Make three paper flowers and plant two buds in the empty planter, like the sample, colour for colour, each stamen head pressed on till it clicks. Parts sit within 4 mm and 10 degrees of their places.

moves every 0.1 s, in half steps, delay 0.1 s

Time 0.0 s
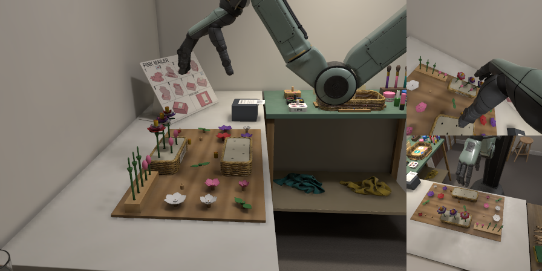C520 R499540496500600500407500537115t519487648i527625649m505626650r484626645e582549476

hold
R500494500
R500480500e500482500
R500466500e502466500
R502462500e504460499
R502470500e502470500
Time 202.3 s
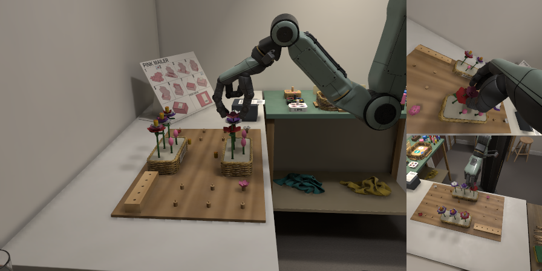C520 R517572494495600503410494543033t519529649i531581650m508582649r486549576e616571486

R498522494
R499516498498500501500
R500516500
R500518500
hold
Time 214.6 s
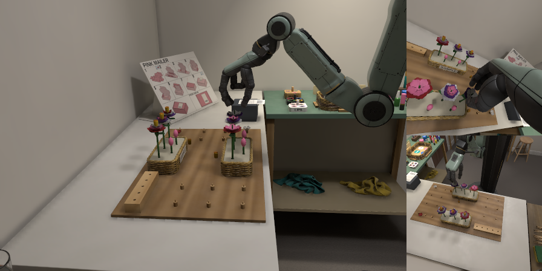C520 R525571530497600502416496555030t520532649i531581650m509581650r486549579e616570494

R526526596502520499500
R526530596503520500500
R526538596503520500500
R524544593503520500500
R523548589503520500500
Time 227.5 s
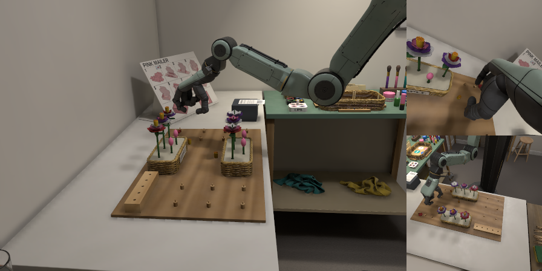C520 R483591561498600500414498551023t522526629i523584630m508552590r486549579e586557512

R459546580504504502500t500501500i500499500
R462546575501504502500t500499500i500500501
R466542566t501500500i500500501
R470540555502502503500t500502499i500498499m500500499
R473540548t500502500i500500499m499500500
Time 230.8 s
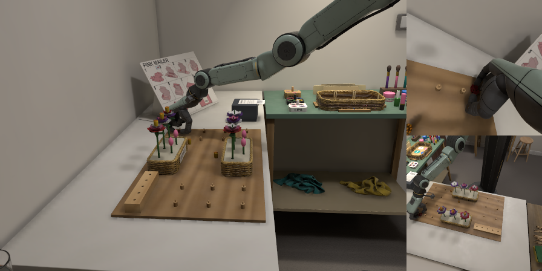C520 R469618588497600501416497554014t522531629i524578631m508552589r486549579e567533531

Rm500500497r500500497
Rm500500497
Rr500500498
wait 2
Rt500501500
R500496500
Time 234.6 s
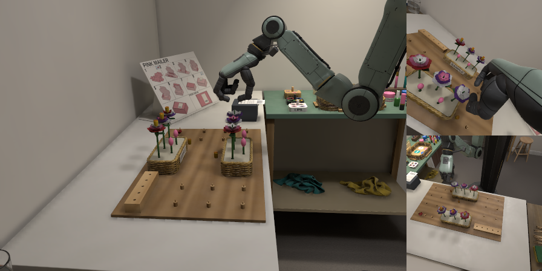C520 R520574537497600500400497507011t522535628i523578630m508552590r486549579e611568502

R449514553500508500500t500494500
R437526566500510500500t500497500
R431534573501512502500
R431536573501514502500
R430538571501514502500
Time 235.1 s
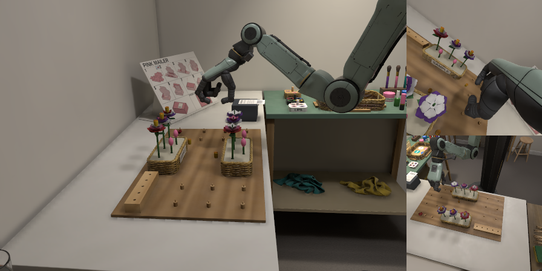C520 R504581554498600500402498517019t522529628i523584630m508552590r486549579e599563511

R430540571502512503500
R432544570502512503500
R435544570502512503500
R438542565502512503500
R442540560501512502500
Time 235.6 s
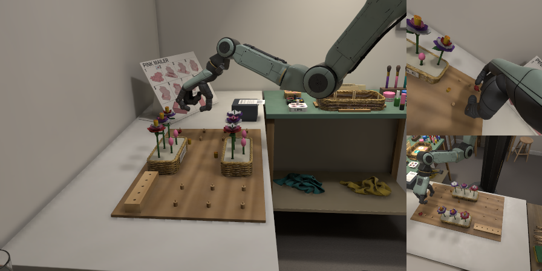C520 R485593573497600500404498528019t522529628i523584630m508552590r486549579e586553521

R447538554503510500500
R455534547504508502500
R458532542502508503500
R465532537502508503500
R470534531502506503500
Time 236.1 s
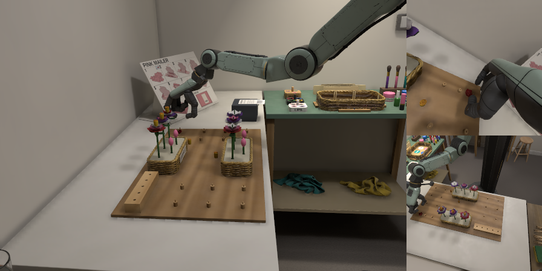C520 R473603586497600500407497536019t522529628i523584630m508552590r486549579e574540530

R481528521501504502500
hold
hold
R500500497
hold
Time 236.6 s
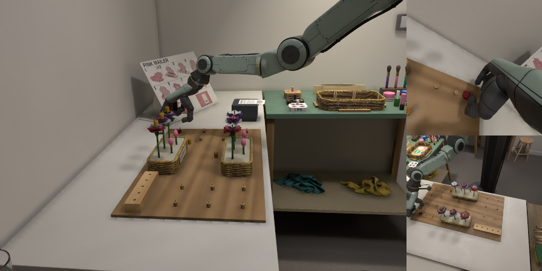C520 R470606589497600501407497537019t522529628i523584630m508552590r486549579e571536532

R500506500
R500516500e502516499
R500524500e502530499
R500524500e502530499
R498512501
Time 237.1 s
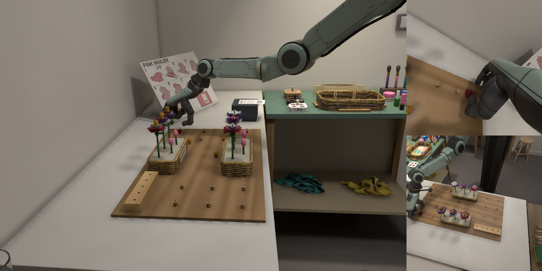C520 R470611589497600501407497537019t522529628i523584630m508552590r486549579e571541532

hold
hold
hold
hold
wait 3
R502518499
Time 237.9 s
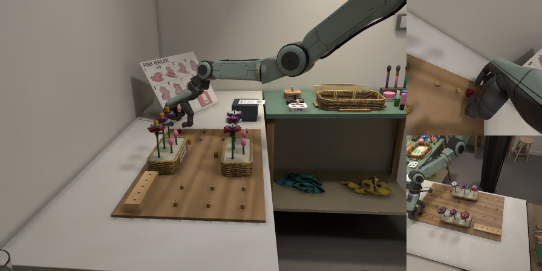C520 R470611589497600501407497537019t522529628i523584630m508552590r486549579e571541532

R502534499
R502534499
R501522502
R500510500
hold
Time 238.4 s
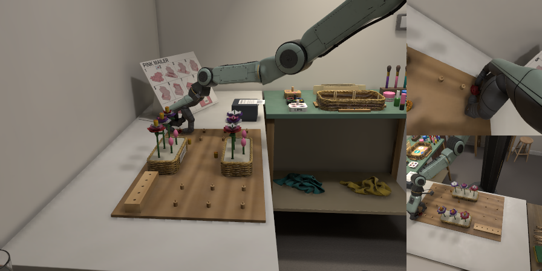C520 R470618589497600501407497537019t522529628i523584630m508552590r486549579e570539533

hold
hold
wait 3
R500502500
hold
hold
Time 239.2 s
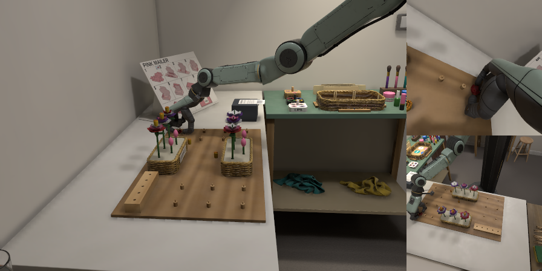C520 R470618588497600501407497537019t522529628i523584630m508552590r486549579e569538533

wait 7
Rt500503500i500497500
Rt500505500i501495500
hold
Ri501496500
Ri500498500
Rt500497500i499500500
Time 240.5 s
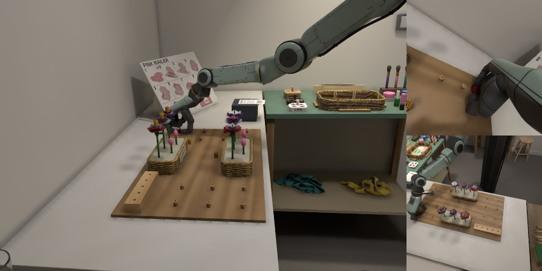C520 R470618588497600501407497537012t522534628i524579630m508552590r486549579e569538533

Rt500498500i500499500m500500498r500500499
Rm500500497r500500498
Rt500501500i500498500m500500497r500500497
Rm500500497r500500497
hold
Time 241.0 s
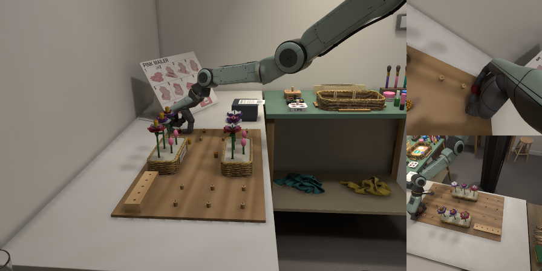C520 R470618588497600501407497537013t522532628i523578630m508552587r486549577e569538533

Rt500501500i500498500
Rm500500499
hold
R500498500t500501499i500498499
R500494500
R500490500
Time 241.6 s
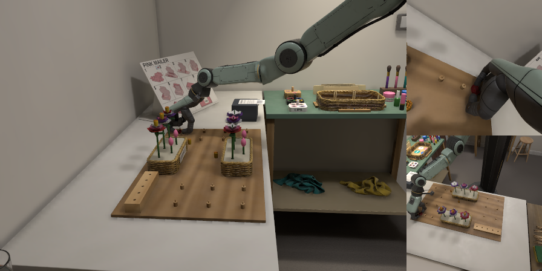C520 R470618588497600501407497537012t522533628i523577631m508552585r486549576e570539533

R500490500
R500490500502500499500
R500490500
R502492499
hold
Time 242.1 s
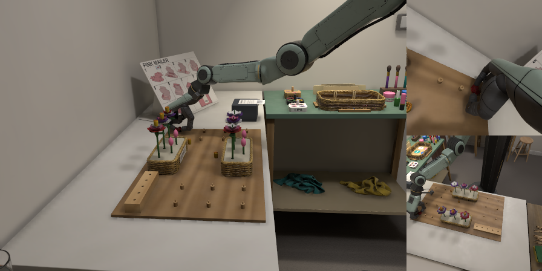C520 R470615588497600502407497537012t522533628i523577630m508552585r486549576e571540532

hold
hold
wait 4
R500496500
R500484500e500488500
R500474500e500474500
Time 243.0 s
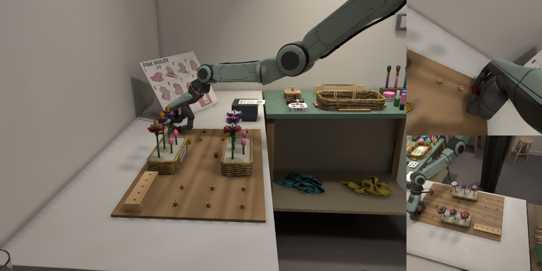C520 R470613588497600502407497537012t522533628i523577630m508552585r486549576e571540532

R500474500e498470501
R500486500e500484500
Re500496500
hold
R500500500
